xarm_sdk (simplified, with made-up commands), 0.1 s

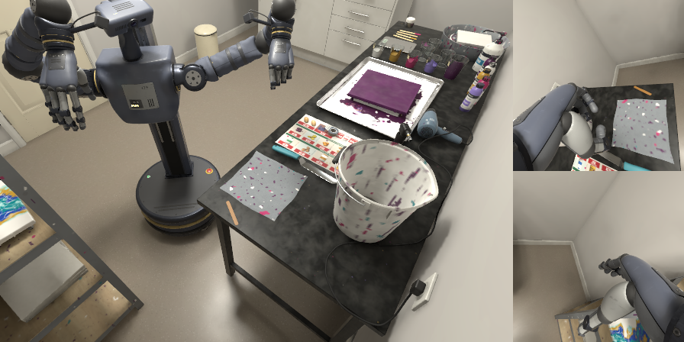R 554 3 473, 0 0 -100, 100 0 0, 96, tips 15 -12 123, 21 106 124, 4 106 125, -13 107 122, -28 104 102. L 382 501 397, 2 -5 -100, -99 15 -3, 14, tips 17 -26 106, 17 -67 107, 6 -43 74, -10 -40 66, -21 -39 60. Camera 1177 351 898, -66 8 -75, 12 99 0
right.set_servo_cartesian([553.9, 2.9, 473.1, -179.9, 0.0, 90.0])
right.set_gripper_position(850)
right.move_thumb(14.9, -12.0, 123.1)
right.move_index(21.1, 105.6, 124.2)
right.move_middle(3.9, 106.3, 125.3)
right.move_ring(-12.6, 106.7, 121.6)
right.move_little(-28.2, 104.3, 102.2)
left.set_servo_cartesian([381.7, 501.4, 397.2, -178.5, -2.5, -98.7])
left.set_gripper_position(122)
left.move_thumb(17.3, -26.2, 106.1)
left.move_index(17.4, -66.6, 107.5)
left.move_middle(6.2, -43.4, 74.3)
left.move_ring(-9.9, -40.1, 66.2)
left.move_little(-21.0, -39.0, 59.8)

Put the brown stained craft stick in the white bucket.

right.set_servo_cartesian([553.7, 3.5, 473.3, -180.0, 0.0, 90.0])
left.set_servo_cartesian([388.3, 517.0, 368.0, -177.7, -4.1, -101.2])
left.set_gripper_position(125)
left.move_thumb(17.6, -26.2, 106.1)
left.move_index(17.4, -67.6, 107.5)
left.move_middle(6.0, -43.5, 74.7)
left.move_ring(-9.9, -40.8, 65.9)
left.move_little(-20.6, -39.0, 59.9)
